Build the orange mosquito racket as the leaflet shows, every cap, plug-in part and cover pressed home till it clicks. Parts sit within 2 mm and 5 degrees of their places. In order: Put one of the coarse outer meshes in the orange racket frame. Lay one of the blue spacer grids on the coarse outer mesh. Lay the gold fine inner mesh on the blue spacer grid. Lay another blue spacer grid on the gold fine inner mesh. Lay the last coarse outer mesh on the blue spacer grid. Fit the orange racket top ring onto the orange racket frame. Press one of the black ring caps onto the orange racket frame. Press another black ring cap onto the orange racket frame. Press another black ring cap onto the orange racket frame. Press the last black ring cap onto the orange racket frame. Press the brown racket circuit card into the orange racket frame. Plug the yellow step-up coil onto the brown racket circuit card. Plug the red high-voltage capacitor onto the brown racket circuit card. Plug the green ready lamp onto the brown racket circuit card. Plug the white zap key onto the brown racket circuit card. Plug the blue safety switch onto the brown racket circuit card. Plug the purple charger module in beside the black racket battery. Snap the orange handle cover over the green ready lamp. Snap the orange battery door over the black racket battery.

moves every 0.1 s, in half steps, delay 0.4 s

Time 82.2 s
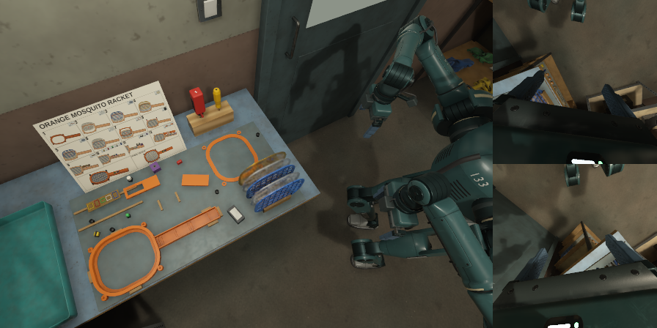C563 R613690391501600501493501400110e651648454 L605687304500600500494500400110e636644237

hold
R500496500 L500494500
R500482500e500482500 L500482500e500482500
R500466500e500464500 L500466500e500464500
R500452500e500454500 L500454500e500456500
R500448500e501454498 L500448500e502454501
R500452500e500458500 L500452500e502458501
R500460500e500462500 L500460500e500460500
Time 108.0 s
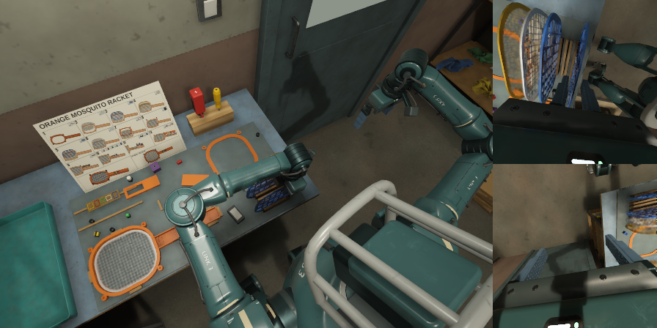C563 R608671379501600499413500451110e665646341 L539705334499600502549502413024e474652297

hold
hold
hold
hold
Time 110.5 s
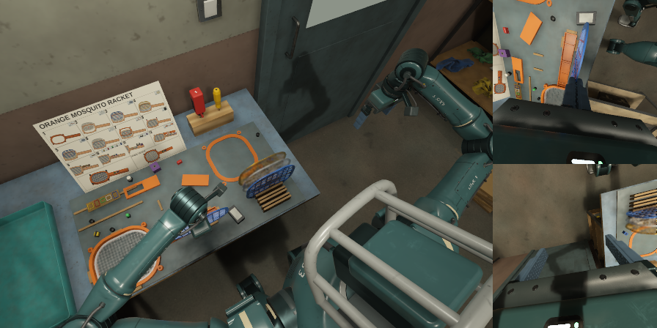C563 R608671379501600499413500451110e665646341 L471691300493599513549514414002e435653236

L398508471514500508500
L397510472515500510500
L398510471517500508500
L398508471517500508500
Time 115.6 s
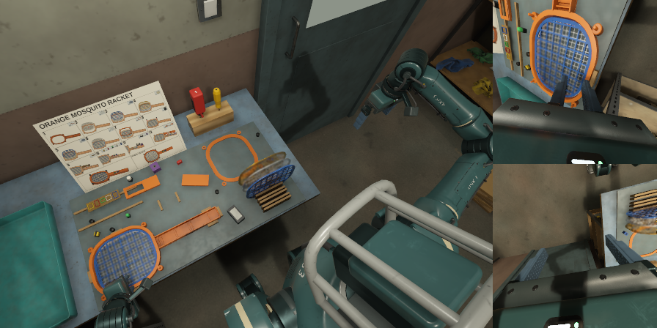C563 R608671379501600499413500451110e665646341 L419732260475587542543549424028e459657173

L539452567479500488500
L553454572480500489500
L563460572483500492500
L569466570489500494500
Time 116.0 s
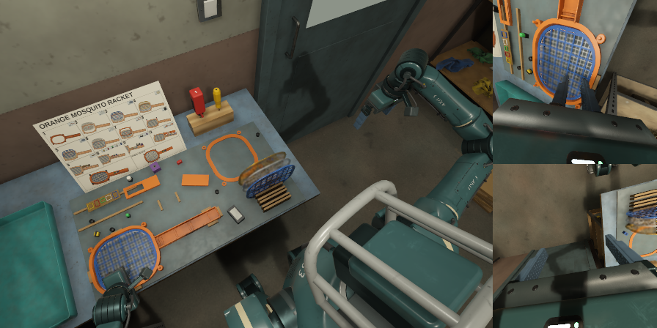C563 R608671379501600499413500451110e665646341 L421727266479591536545542421024e455658176

L575470570491500495500
L578474569492500497500
Re500500500 L578474569492500497500e473496601
L576474568494500495500e481490605
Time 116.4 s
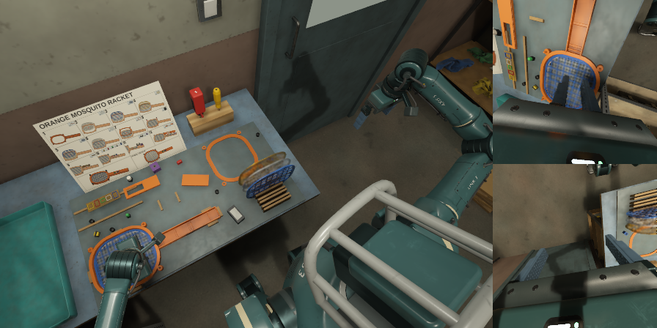C563 R608671379501600499413500451110e665646341 L432717282486596524548527416024e443660193

L576474568494500495500e487492610
L579474568494500495500e499492611
L579474568492500497500e506488615
L578474569492502497500e516486615
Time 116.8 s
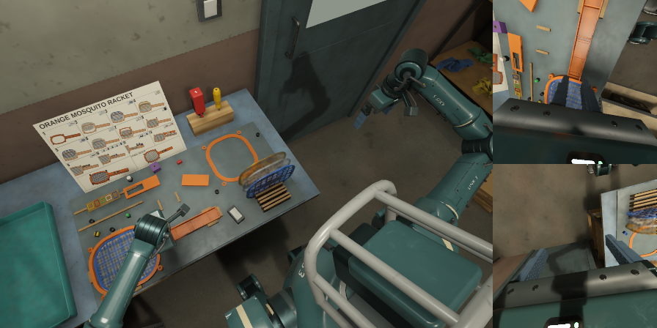C563 R608671379501600499413500451110e665646341 L449711298489598518548521415024e436661213

L578474569494502495500e524486608
L577474566494500495500e534484606
L577474566494500495500e542484602
L578474569492500497500e548480597
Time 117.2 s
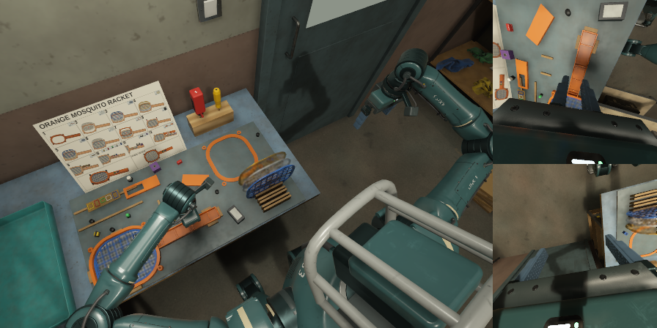C563 R608671379501600499413500451110e665646341 L466706314492599512549515414024e434659238

L577476566494500495500
L577480564495500496500
L575484560497500498500
L575490554497500498500
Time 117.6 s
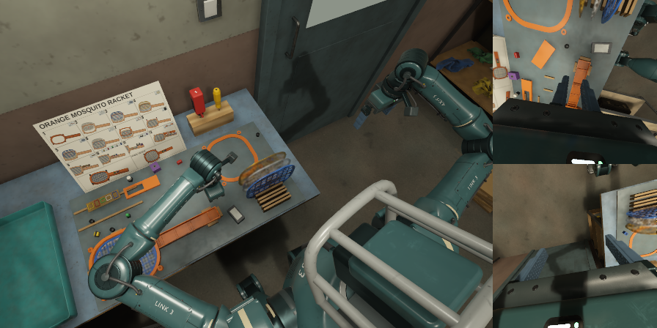C563 R608671379501600499413500451110e665646341 L482700329496600507549508413024e441655262

L572496547
L571502543
L569506542500500500500
L566508539
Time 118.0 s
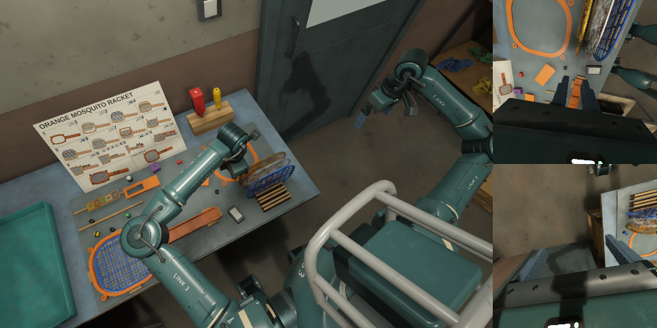C563 R608671379501600499413500451110e665646341 L499696343498600503550503413024e454652281

L564510535
L550508527
L536506519
L518504509
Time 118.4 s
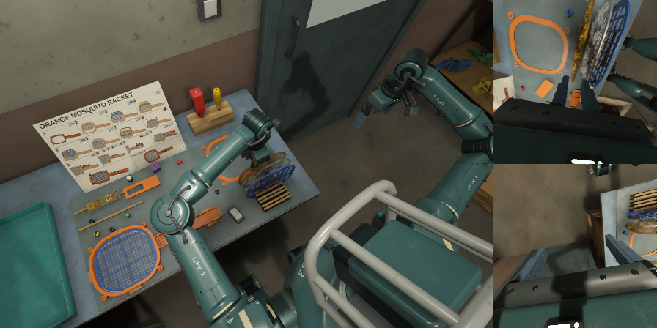C563 R608671379501600499413500451110e665646341 L514696353499600502550502413024e467651293

hold
L499500502
hold
hold
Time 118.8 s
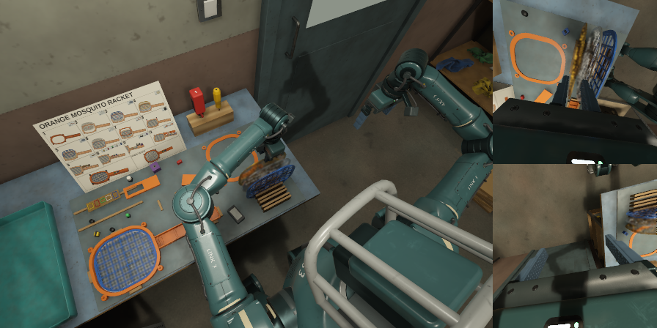C563 R608671379501600499413500451110e665646341 L524698359499600502550502413024e478651299

hold
L500510500
L500520500
L500524500500502500500
L500522500
L500520500
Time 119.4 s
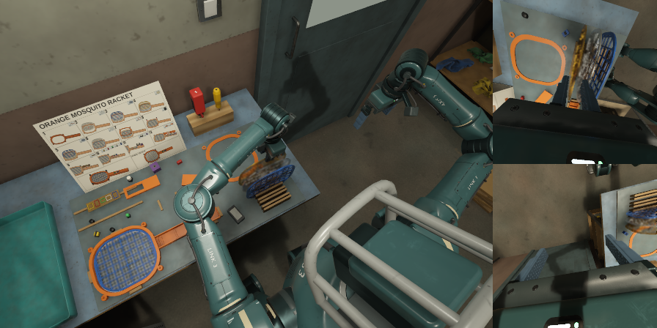C563 R608671379501600499413500451110e665646341 L524698359499600502550502413024e479651300

L500516500
L500510500
hold
hold
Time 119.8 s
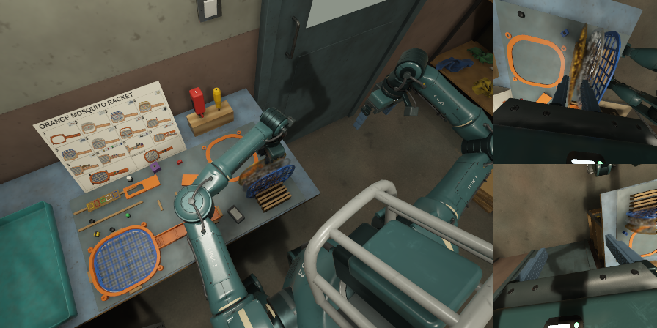C563 R608671379501600499413500451110e665646341 L524703359499600502549502413024e479654300

L500500500500500500476
hold
hold
hold
hold
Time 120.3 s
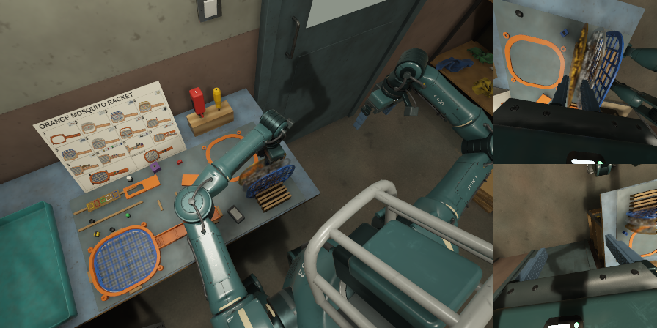C563 R608671379501600499413500451110e665646341 L524705359499600502549502413024e478655300

hold
hold
hold
L500474500
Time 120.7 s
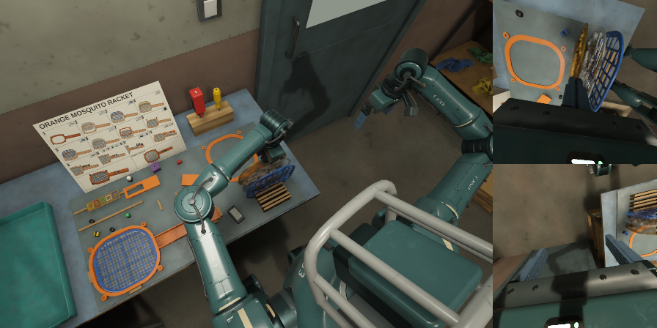C563 R608671379501600499413500451110e665646341 L524705359499600502549502413002e478655300

L498448499
L486436489
L468438480
L439458467
L418484455
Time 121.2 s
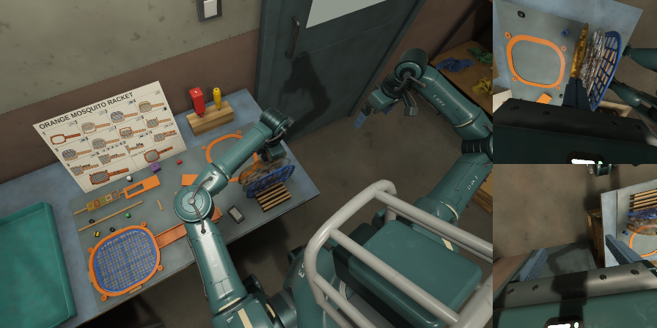C563 R608671379501600499413500451110e665646341 L524701359499600502549502413001e479654300

L409494451
L406496448
L406496448
L407496450
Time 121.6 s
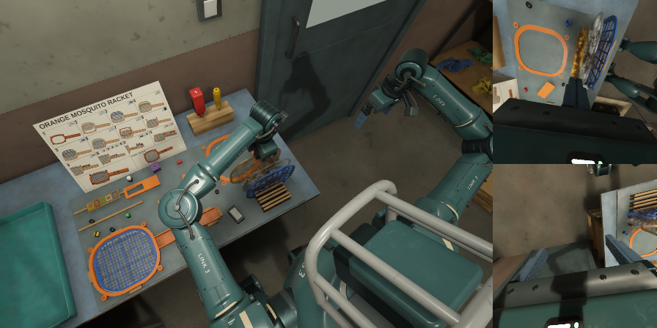C563 R608671379501600499413500451110e665646341 L515690353499600502549503413001e472648295

L407496450502500501500
L409498448503500502500
L410502446505500504500
L412504443506500505500
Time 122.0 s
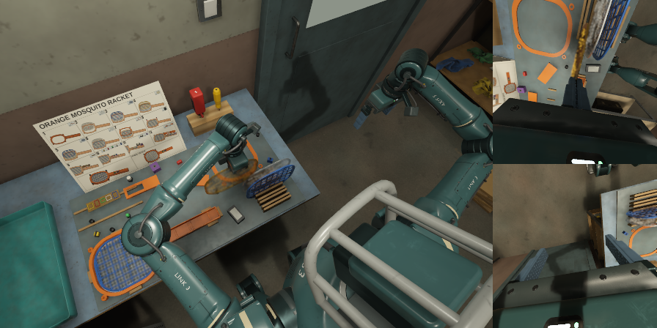C563 R608671379501600499413500451110e665646341 L494690341499600503549503413001e455649282

L413506442511500506500
L416508441512500507500
L415510440514498508500
L413510439514498508500
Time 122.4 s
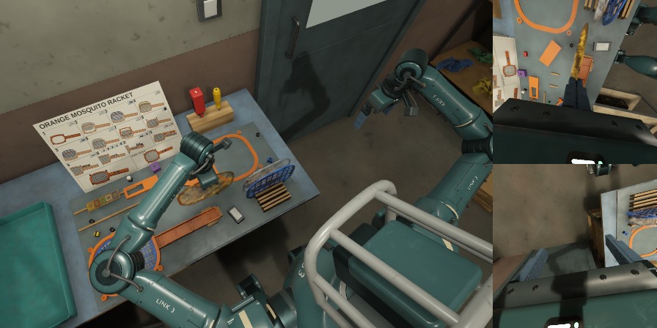C563 R608671379501600499413500451110e665646341 L475690329497600506549507413001e443651265

L415510440514500508500e490508390
L415510440514500508500
L418510440514500508500
L415510440515500510500
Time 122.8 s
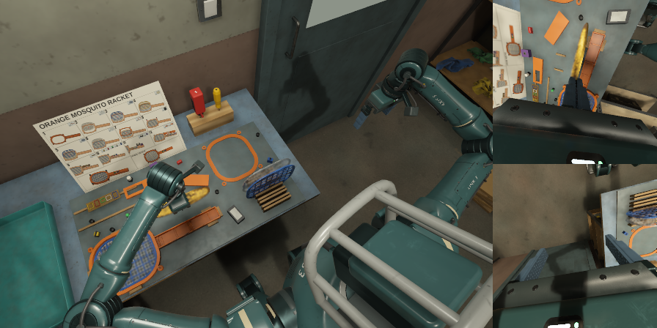C563 R608671379501600499413500451110e665646341 L456691315491598516548518414001e435655242

L413508439517500508500
L416508439515500507500
L416510439514500508500
L418512443514500508500
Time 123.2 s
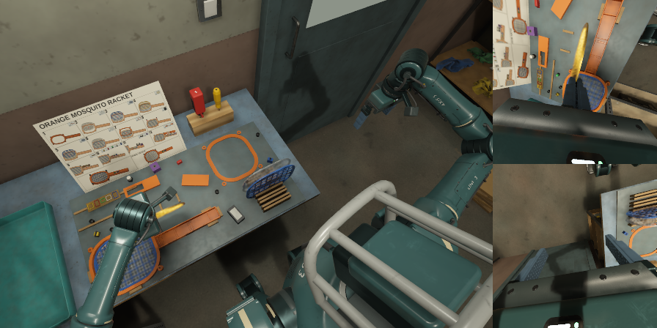C563 R608671379501600499413500451110e665646341 L438694301485595526547530417001e435657218

L426520449512500507500
L441530456511500506500
L465536473
L485536490
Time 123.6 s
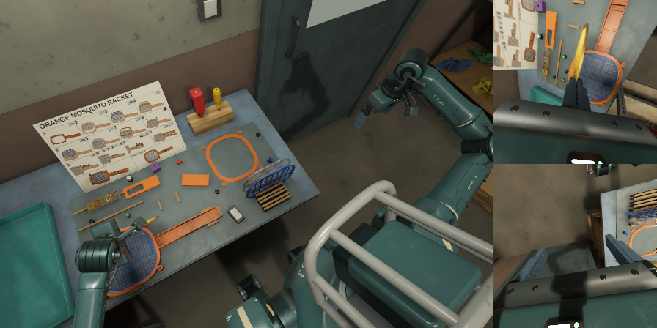C563 R608671379501600499413500451110e665646341 L419696287479590537544543421001e442660196

L496524499
hold
L503500500
hold
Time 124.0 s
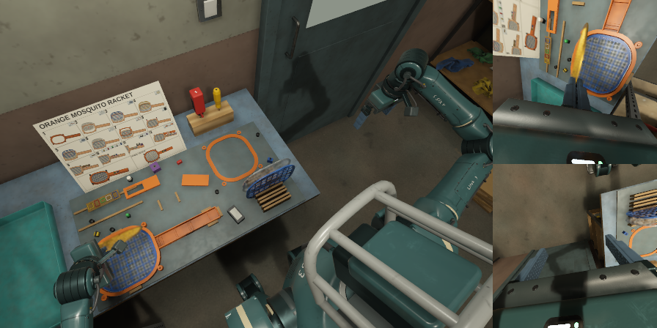C563 R608671379501600499413500451110e665646341 L409703279476587543542549424001e448659186

L500500500502500501500
hold
hold
hold
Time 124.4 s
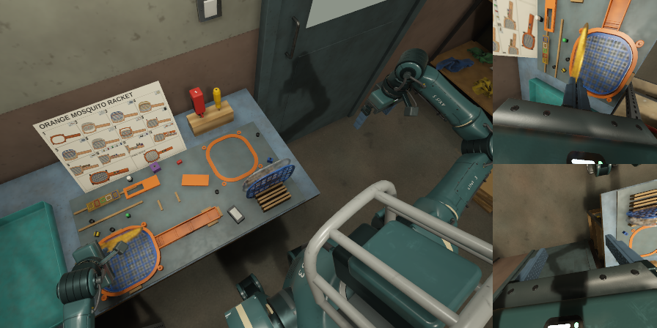C563 R608671379501600499413500451110e665646341 L408705279476587542542549424001e448659186

L495514509500498500500
L492526514500498500527
L494520511
hold
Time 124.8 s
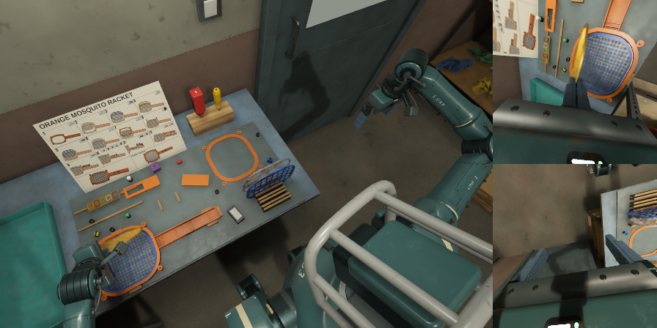C563 R608671379501600499413500451110e665646341 L408705279475587543542550424001e448659185

L500500500
hold
hold
L502504497
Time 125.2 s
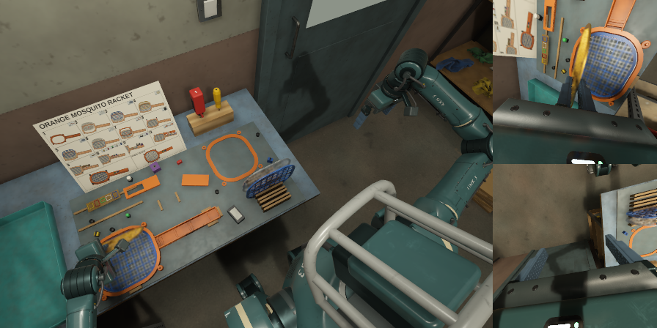C563 R608671379501600499413500451110e664646341 L407708281475587543543549424017e447659187

L513524477
L522546456
L525562449e529496457
L526568451e528500461
L521572461
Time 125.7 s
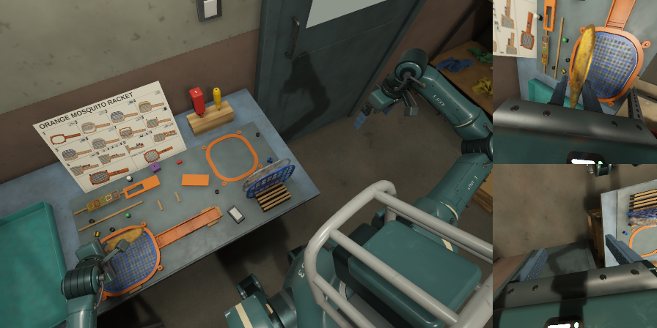C563 R608671379501600499413500451110e664646341 L407709281475587543543550424028e447659187

L518572468
L514568476
L510556485
L505542491
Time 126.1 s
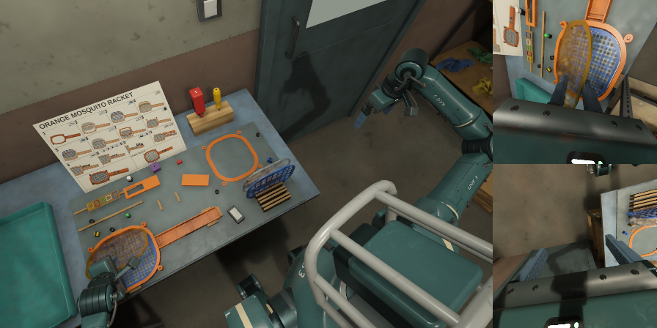C563 R608671379501600499413500451110e665646341 L413721271475587543543550424028e453659179

L502528494
L503514492
L505504491
L506498489
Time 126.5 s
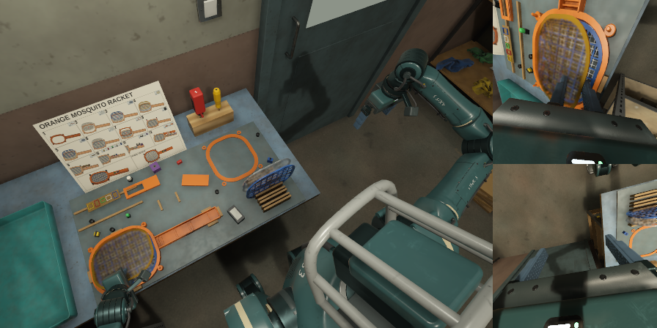C563 R608671379501600499413500451110e665646341 L416736265475587543542550424028e454658178

L507494488
L507480488
L506468489
L505468491
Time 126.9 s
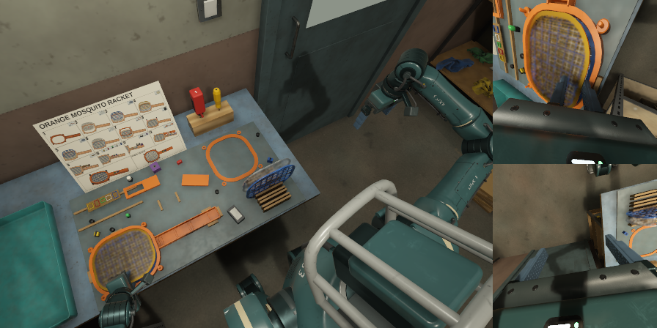C563 R608671379501600499413500451110e665646341 L417739263475587543542550424028e454658178

L502474494e514502486
L502486497
hold
hold
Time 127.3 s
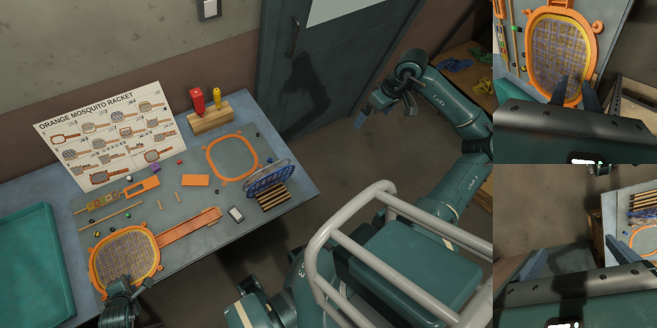C563 R608671379501600499413500451110e665646341 L418735261475587543542550424028e457656175

hold
L505484519492500497496
L513466538483500492500
L526456554480500489500
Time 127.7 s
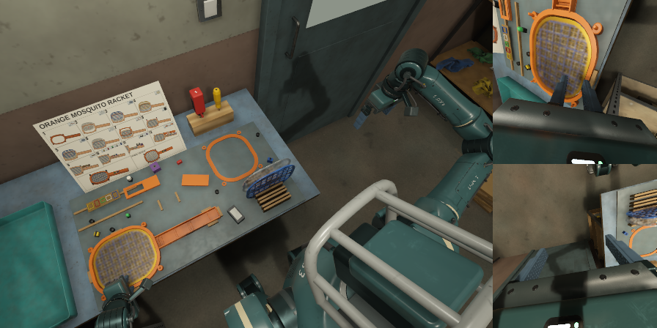C563 R608671379501600499413500451110e665646341 L419732260475587543543550424028e459656173

L542450564479500488500
L558454566480500489500
L570460563485500493500
L577466561489500494500
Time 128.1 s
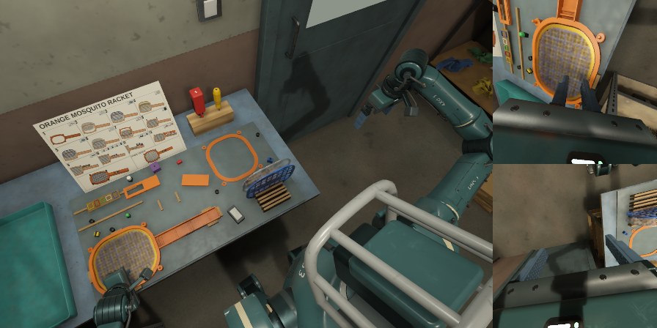C563 R608671379501600499413500451110e665646341 L421727266478591536545542421024e456657176

L579470558491500495500
L585472557491500495500
L585474557492500494500
L585474557494500495500e475498603
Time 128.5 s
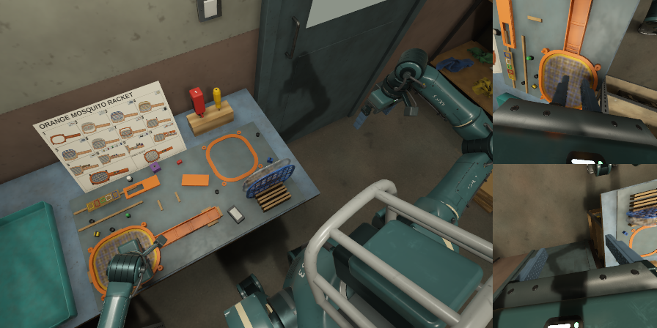C563 R608671379501600499413500451110e665646341 L434717280485596524547528416024e444660191

L585474557494500495500e483492609
L586474555492500497500e489492614
L585474554492500497500e502488611
L582474555494500495500
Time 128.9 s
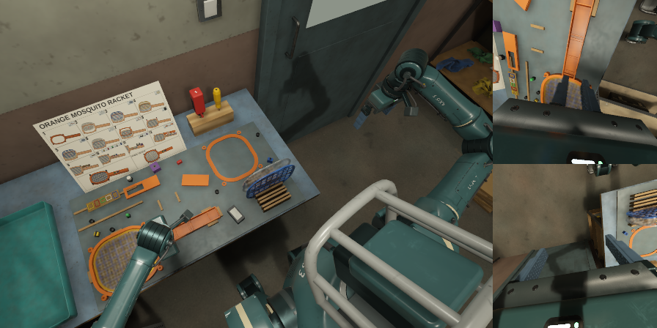C563 R608671379501600499413500451110e665646341 L452711294489598518548521415024e437661210

L583474556492500494500
L585474557492500494500
L585474557492500497500
L585474554492500497500
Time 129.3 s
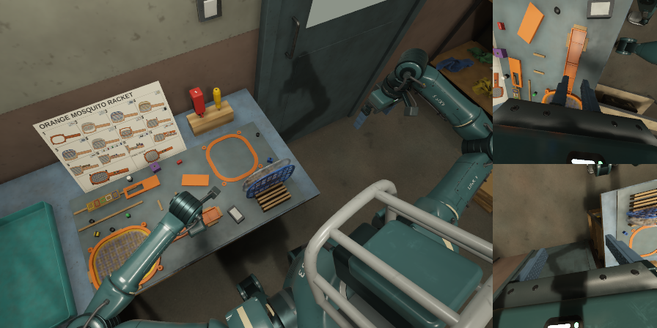C563 R608671379501600499413500451110e665646341 L470705307492599513549515414024e434659234

L585476554495500496500
L581482552495500496500
L578486549495500496500
L575492547
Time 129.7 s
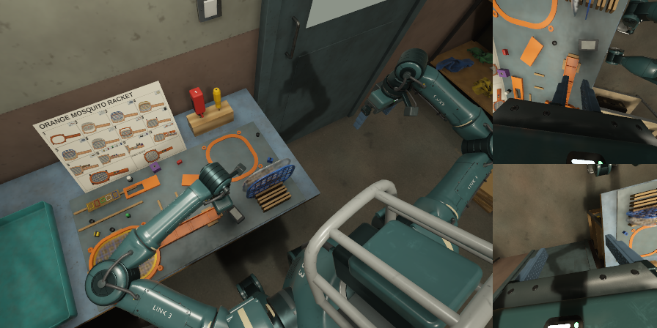C563 R608671379501600499413500451110e665646341 L489700320495600506550508414024e440656259

L575498544498500499500
L572502541
L567504538
L565508537
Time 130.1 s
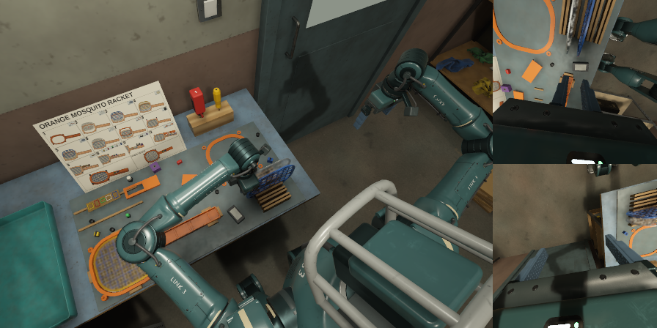C563 R608671379501600499413500451110e665646341 L506696331498600502550503413024e452653279

L561510533
L550508527
L535506520
L518502509
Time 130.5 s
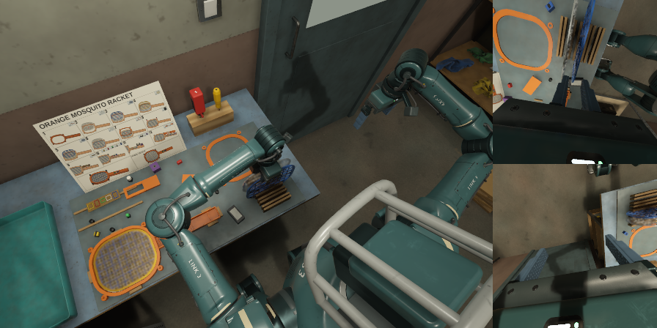C563 R608671379501600499413500451110e665646341 L522696341498600501550502413024e465652291

L506500502
L500500500
hold
hold
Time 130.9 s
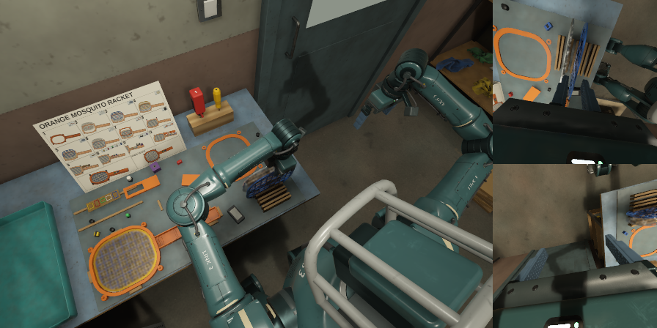C563 R608671379501600499413500451110e665646341 L531698346498600501550502413024e475652298

L500510500500502497500
L502520501
L502524501
L502522501
L500520500
L500518500
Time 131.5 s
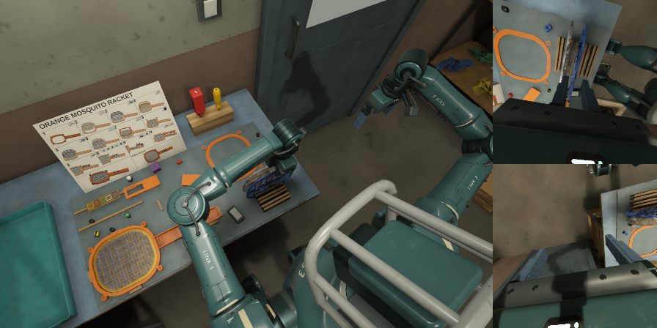C563 R608671379501600499413500451110e665646341 L532699346499600502549502413024e475653298

L500512500
hold
hold
L500498500500500500476
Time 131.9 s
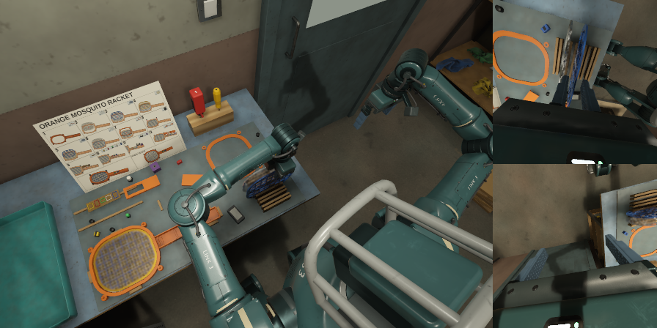C563 R608671379501600499413500451110e665646341 L532704347499600502549502413024e475656298

hold
L500500500
hold
hold
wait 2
